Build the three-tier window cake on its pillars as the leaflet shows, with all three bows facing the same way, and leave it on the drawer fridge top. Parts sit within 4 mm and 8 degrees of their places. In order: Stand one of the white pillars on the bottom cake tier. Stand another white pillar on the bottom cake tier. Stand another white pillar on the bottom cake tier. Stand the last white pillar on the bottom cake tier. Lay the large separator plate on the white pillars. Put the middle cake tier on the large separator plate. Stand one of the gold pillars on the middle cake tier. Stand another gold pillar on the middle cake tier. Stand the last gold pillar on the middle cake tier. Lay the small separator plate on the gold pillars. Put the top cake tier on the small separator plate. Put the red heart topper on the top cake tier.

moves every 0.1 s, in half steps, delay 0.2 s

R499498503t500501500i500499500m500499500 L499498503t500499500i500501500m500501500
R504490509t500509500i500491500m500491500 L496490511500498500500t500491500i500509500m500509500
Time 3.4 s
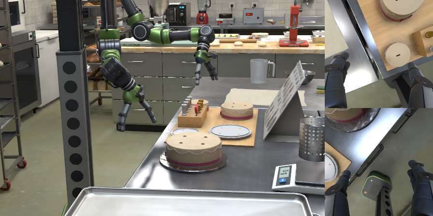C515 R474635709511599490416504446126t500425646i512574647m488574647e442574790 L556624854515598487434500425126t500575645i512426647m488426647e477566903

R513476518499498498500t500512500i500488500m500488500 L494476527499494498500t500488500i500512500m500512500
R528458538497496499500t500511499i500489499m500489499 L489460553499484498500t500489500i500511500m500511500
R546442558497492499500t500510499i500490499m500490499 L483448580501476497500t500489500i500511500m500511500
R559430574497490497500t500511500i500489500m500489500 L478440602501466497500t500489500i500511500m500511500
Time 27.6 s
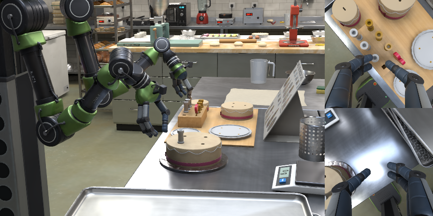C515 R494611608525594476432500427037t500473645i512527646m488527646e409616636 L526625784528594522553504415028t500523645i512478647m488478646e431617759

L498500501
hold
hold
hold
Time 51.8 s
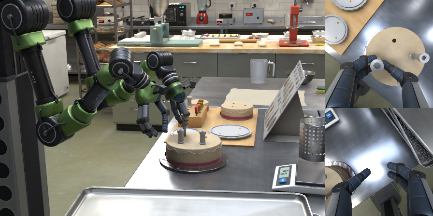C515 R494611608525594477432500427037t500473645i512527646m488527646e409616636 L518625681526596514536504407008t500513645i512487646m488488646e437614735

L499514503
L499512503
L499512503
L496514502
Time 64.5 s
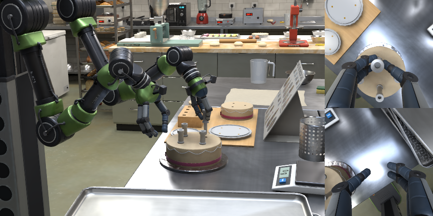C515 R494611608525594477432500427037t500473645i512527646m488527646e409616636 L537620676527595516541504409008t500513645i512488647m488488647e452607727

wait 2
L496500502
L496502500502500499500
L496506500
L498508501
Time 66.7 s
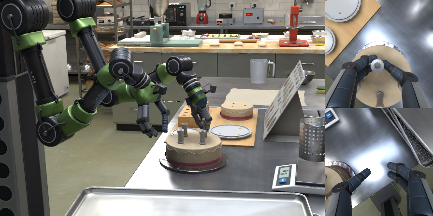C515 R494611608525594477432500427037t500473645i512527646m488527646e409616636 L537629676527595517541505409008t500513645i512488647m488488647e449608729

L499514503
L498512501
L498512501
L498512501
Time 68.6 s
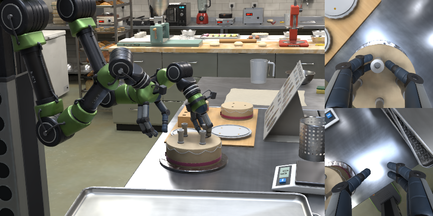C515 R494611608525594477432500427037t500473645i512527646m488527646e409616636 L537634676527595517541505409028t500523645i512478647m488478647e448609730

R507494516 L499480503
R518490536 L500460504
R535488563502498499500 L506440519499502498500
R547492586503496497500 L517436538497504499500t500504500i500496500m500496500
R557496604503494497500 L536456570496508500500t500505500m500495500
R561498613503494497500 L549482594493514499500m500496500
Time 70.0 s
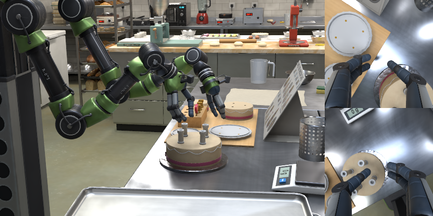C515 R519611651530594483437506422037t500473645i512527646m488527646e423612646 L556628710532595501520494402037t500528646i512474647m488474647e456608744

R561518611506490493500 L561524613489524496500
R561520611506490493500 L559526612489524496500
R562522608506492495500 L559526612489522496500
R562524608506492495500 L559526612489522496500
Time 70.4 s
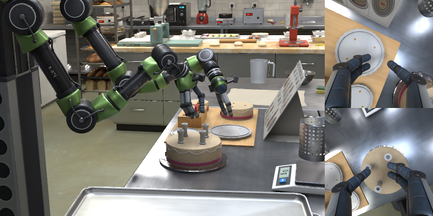C515 R531614671533594488441510420037t500473645i512527646m488527646e429609652 L567632730533594489505487401037t500528646i512474647m488474647e464604753

R562528608506492495500 L556528606492518497500
R561532606506492495500 L551530593495514498500
R560536605506492495500 L535530568497510499500
R558542601506492495500 L521528541497506499500
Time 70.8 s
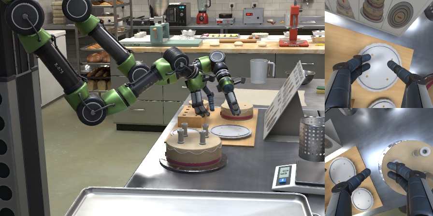C515 R542619690536593492446514417037t500473645i512527646m488527646e436605659 L578637750533592479491481402037t500528646i512474647m488474647e476595764

R558550599506492493500 L506518519
R553558594506494495500 L501508506
R545570581505494496500
R537576562505496496500
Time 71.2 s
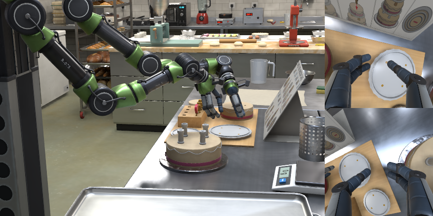C515 R553626709538592497450518415037t500473645i512527646m488527646e444598666 L583643759532591475486478403037t500528646i512474647m488474647e484586770

R522570539
R510556517
R503532501
R498514496
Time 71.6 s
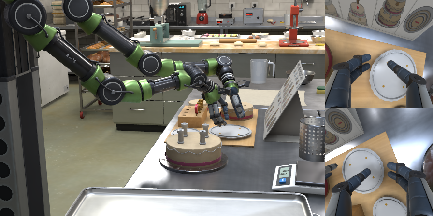C515 R560639722540592500452520414037t500473645i512527646m488527646e450591672 L583643759532591475486478403037t500528646i512474647m488474647e484586770

R498502496
hold
hold
hold
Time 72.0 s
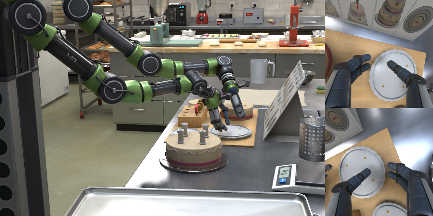C515 R561643722540592500453521414037t500473645i512527646m488527646e451591672 L583643759532591475486479403037t500528646i512474647m488474647e484586770

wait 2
L496496495
R497496497
L496496495
hold
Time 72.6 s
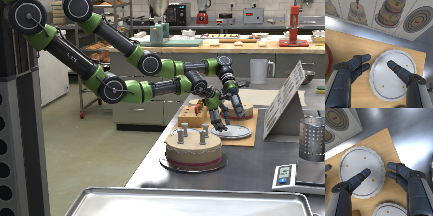C515 R561643722540592500453521415037t500473645i512527646m488527646e451590672 L583643759532591475486478403037t500528646i512474647m488474647e484586770

hold
R499510498 L497508497
R500522500 L495522498
R502534499 L496534495
R503538501 L496540495502500499500
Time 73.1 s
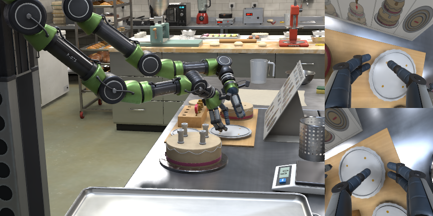C515 R561643722540592500453521415037t500473645i512527646m488527646e451590672 L583643759532591475486478403037t500528646i512474647m488474647e484586769

R500534500 L495536494
R501526502 L493530494
R500516504 L491516491
R502506510 L490506487
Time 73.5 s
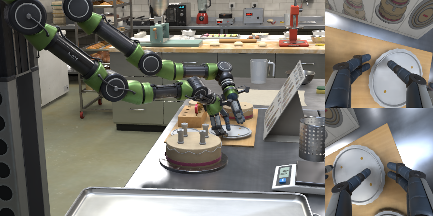C515 R562650722540592500453521415037t500473645i512527646m488527646e452588673 L583650758532592476486479403037t500528646i512474647m488474647e484585769

R504500514 L489498485
R503496512 L489498485
R501496508
Rm500498500 L494498492
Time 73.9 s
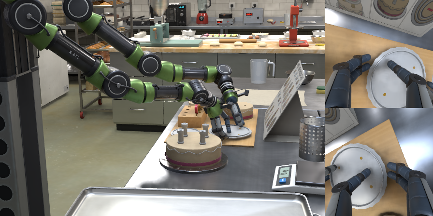C515 R563652724540592500453521415037t500473645i512527646m488527646e454586674 L582653757532592476486479403037t500528646i512474647m488473647e483587768

Rm500496500 Lm500504500
Rm500495500 Lm500505499
Rm500494499 Lm500506499
Rm500493499 Lm500507499
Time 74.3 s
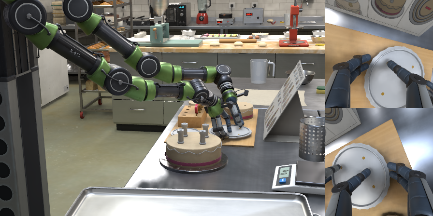C515 R564652725540592500453521414039t500473645i512527646m488530647e456584675 L582652756532592476486480403039t500528646i512474647m488470647e483588768

Rm500492499
R496496500m500491499 L494496496m500508499
R496482500 L494482496
R496462500m500490499 L494464496m500509498
R493434494 L491436489m500510498
R486412484m500490498 L487414480m500510498
R476402467m500489497 L476404460m500511497
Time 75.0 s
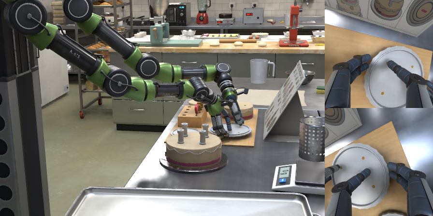C515 R563649725540592500453521414038t500473645i512527646m488530647e455585675 L582649756532592476486480403039t500528646i512474647m488470647e482589768

R466402449 L464406444
R457412434m500488497 L455414428m500512497
R452422423 L448424418m500512497
R447432416m500488497 L442434410m500512497
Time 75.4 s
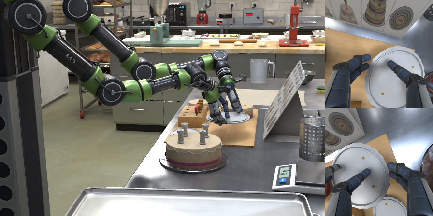C515 R560633719540592500453521414038t500473645i512527646m488529647e449592671 L578634750533592476486480403038t500528646i512474647m488471647e478593765

R446440413m500487497 L440442406
R442448410 L439448402m500513497
R441452408m500486497 L438454401
R440458404 L435460398
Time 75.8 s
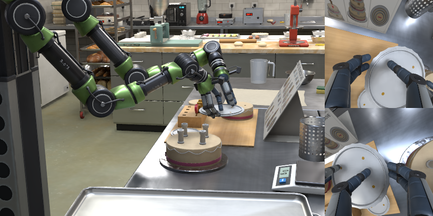C515 R551622704541591500453521414038t500473645i512527646m488529647e442600664 L569623735533592477486480403038t500528646i512474647m488471647e471599759

R438462405 L434466396m500514497
R437468403m500486496 L434470396
R437472403m500485496 L433474394
R439478402 L433478394m500515496
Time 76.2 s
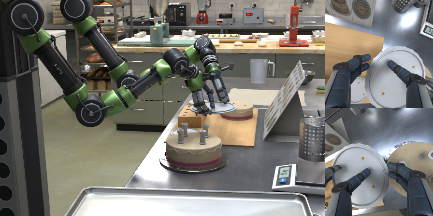C515 R541616688540591500453521414038t500473645i512527646m488528647e435606656 L559616719533592477486480403038t500528646i512474647m488471647e465604752

R438484401 L435482393
R438490401m500485496 L433490394
R437496403 L435496393m500516496
R443508412m500484496 L439510402
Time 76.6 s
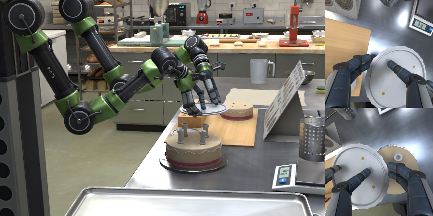C515 R530612670541591500453521414037t500473645i512527646m488528647e427610649 L548613702533592477486480403038t500528646i512474647m488472647e459607746

R449522426 L447522416
R466532454 L462532445m500516496
R481532478 L477534469
R494522496 L490524487m500516496
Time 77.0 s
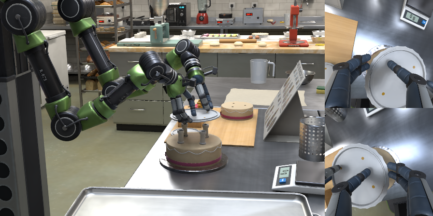C515 R521615655540592500453521414037t500473645i512527646m488528647e418614644 L539615686533592477486480403038t500528646i512474647m488472647e452610741

R499512503m500483496
Lm500517496
hold
hold
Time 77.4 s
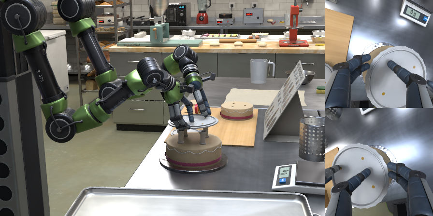C515 R519619653540592500453521414037t500473645i512527646m488528647e414615643 L538619684532592476486480403038t500528646i512474647m488472647e449611740

hold
R498498505m500482495 L496498495
R499502507 L496502495498502501500
R499506507 L496506495m500517495
R499508507 L495508494
R498510505 L495510494
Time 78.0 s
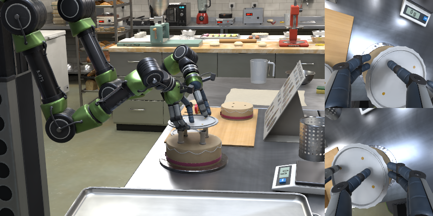C515 R519619653540592500453520414037t500473645i512527646m488528647e414615643 L538619684532592476486480403037t500528646i512474647m488473647e449611740

R500512504m500481495 L495512494
R500512504 L496514495
R501512506 L496514495
R499512507 L496512495
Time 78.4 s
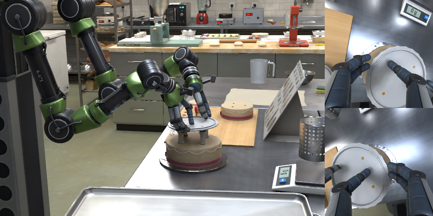C515 R519621653540592500453520414037t500473645i512527646m488528647e413615644 L538621684532592476485480403037t500528646i512474647m488473647e449611741

R499512507m500481495 L493512494
Lm500518495
R500502504
R498498501500500500500 L498498501500500500500
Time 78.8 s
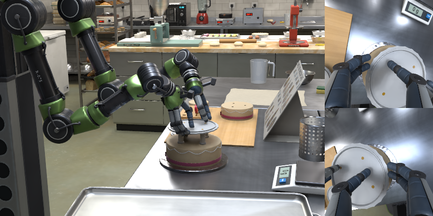C515 R519624653540592500453520414037t500473645i512527646m488527647e412616644 L538624684532592476485480403037t500528646i512474647m488473647e448611741

R499498503
Lm500517495
Rm500483495
Lm500515495
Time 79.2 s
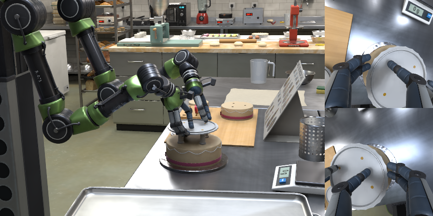C515 R519624652540592499453520414036t500473645i512527646m488525646e412616644 L538624685532592477485481403036t500528646i512474647m488475646e448611741

Rm500484495
R501498506504502498500t500496500i500504500m500488496 Lt500503500i500496499m500510496
R496498502m500489496 L498498501t500504500m500509497
R493498494m500490496 L501498508i500496500m500508497
R490496487501500497500m500492497 L507498516m500508497
R488498483t500499500m500495498 L509498520m500506498
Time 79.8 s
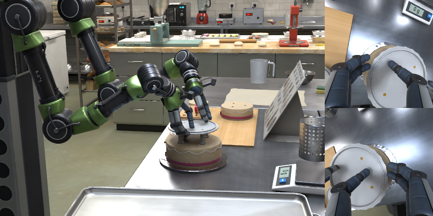C515 R519624652540592500452520415040t500470645i512529646m488525646e412616644 L538624685532592476485481403040t500530646i512471646m488474646e448611741

R490498487m500499499 L507498515m500502499
Rm500507502 L501498508m500493502
R497498497m500511503 Lm500490503
Rm500510503 Lm500491503
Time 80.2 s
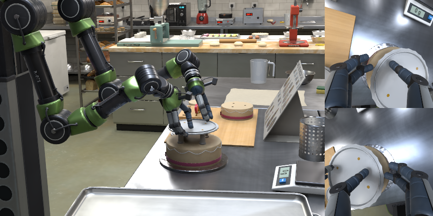C515 R518624650541591500452521415039t500469645i512530646m488518643e410616643 L540624688532592476485480403039t500532646i512470647m488481644e449611742

Lm500494501
hold
hold
Rm500501500
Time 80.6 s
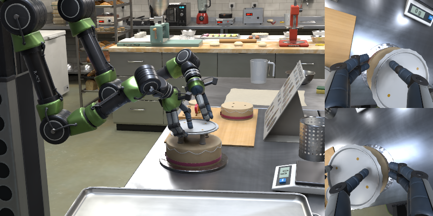C515 R518624650541591500452521415044t500468645i512531646m488529647e410616643 L540624688532592476485480403044t500532646i512470647m488471647e449611742

hold
R499500503 L499500503
hold
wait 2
R497478499 L499480503
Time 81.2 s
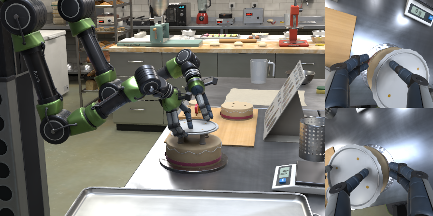C515 R518624650541591500452521415045t500468645i512531646m488530647e410616643 L540624688532592476485480403045t500532646i512470647m488469646e449611742

R493458494498502501500t500504500i500496500m500496500 L502464510t500504500i500496500m500496500
R480442470497510503500t500508498i500494499m500494499 L516462541502496499500t500513500i500487500m500488500
R460442441494518507500t500503500i500497500m500497500 L530476576503494501500t500520500i500480500m500480500
R447446416490528511500t500508498i500493499m500493499 L541492607503492501500t500525500i500475500m500475500
R440452404486534513500t500499501i500500501m500500501 L545500620504490500500t500526500i500473500m500476500
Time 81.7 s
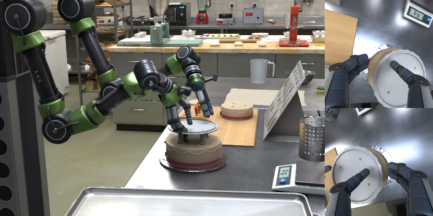C515 R517619648540592499451520415038t500472645i512528646m488527647e412616643 L541620690532592476486480403054t500536646i512465647m488465647e451610742

R435458400484538514500t500498501m500501500 L547506624506488499500t500522500i500479500m500477500
R435464398485540515500 L547508624507486501500i500485499m500484499
R435472400487536515500 L546510622507484501500t500507499
R440482404488532512500 L546510622507484501500m500497500
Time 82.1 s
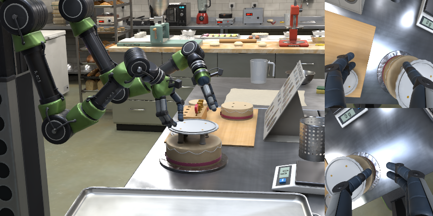C515 R507610633533593486435512425034t500474645i512525647m488525647e412615641 L549620710533592480491482402117t500568646i512434648m488435647e454609748

R454500426491522509500 L548510621507484501500i500499500
R468512453494514505500 L548510623509482500500t500501500
R483514477 L548512623509482500500
L547514624509482500500
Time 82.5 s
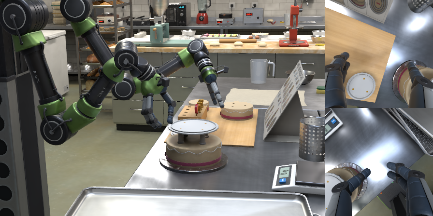C515 R497607616522594475421502438036t500473645i512526647m488526646e412615638 L557622731534593487500486401126t500574645i512426647m488426647e459607754

L546514622509482500500
L546514622509482500500
L548514621509482500500
L548516621507484501500
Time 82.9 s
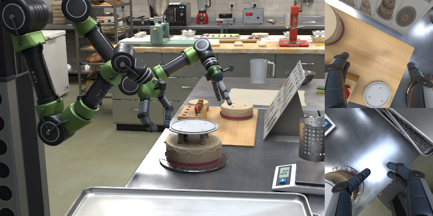C515 R495609613521594473420500440036t500473645i512526647m488526646e410616638 L566624753534594495511491401126t500575645i512426647m488426647e465603761

L547516619507484501500
L546516622506484499500
L545518620508486499500
L545520620506488499500
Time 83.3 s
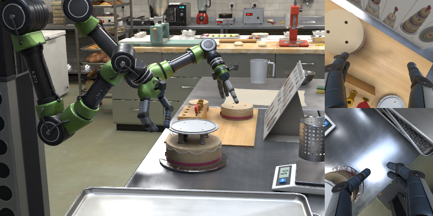C515 R495609613521594473420500440036t500473645i512526647m488526646e410616638 L575628774533594502521495402126t500575645i512426647m488426647e472597768

L544520614506488499500
L540522605504490500500
L528524577
L517524547504496498500
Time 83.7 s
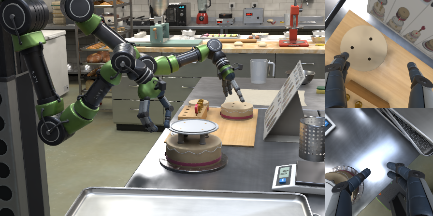C515 R495609613521594473420500440036t500473645i512526647m488526646e410616638 L583631796533594508529498404126t500575645i512426647m488426647e479588778

L505516522
hold
hold
L497498497500500500500
